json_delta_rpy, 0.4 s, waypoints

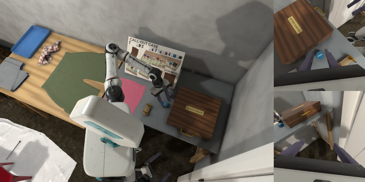R 300 -81 809, 65 51 -56, 36 -86 -37, 128. L 345 314 893, 27 -36 -89, -81 -59 0, 49. Base. Camera 229 -205 2114, -6 45 -89, 100 -3 -8

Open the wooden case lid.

{"right": {"position": {"x": 0.3, "y": -0.2, "z": -0.2}}, "left": {"position": {"x": 34.4, "y": -72.1, "z": 32.9}, "rotation": {"roll": 8.0, "pitch": 4.3, "yaw": 9.6}}}
